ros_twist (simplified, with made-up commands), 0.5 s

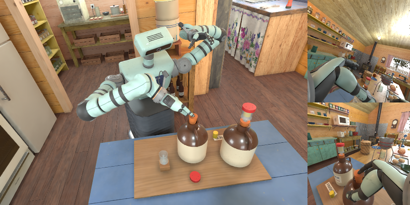R 616 -32 236, -1 68 -74, 100 2 0, 36, tips 13 6 104, 13 73 105, 5 36 62. L 398 178 395, 73 -64 -25, -69 -66 -29, 81, tips 13 10 103, 18 -89 104, 3 -89 105. Camera 1067 -333 693, -75 27 -60, 41 91 -10

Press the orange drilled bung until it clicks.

right_twist: {linear: {x: -0.003, y: 0.001, z: -0.019}, angular: {x: 0.00, y: 0.00, z: 0.00}}
right_gripper: {position: 0.036}
right_thumb: {thumb_x: 0.000, thumb_y: 0.000, thumb_z: 0.000}
right_index: {index_x: -0.002, index_y: 0.000, index_z: 0.000}
right_middle: {middle_x: 0.000, middle_y: 0.000, middle_z: 0.000}
left_twist: {linear: {x: 0.000, y: 0.001, z: 0.000}, angular: {x: 0.00, y: 0.00, z: 0.00}}
left_gripper: {position: 0.081}
left_thumb: {thumb_x: 0.000, thumb_y: 0.000, thumb_z: 0.000}
left_index: {index_x: 0.000, index_y: 0.000, index_z: 0.000}
left_middle: {middle_x: 0.000, middle_y: 0.000, middle_z: 0.000}
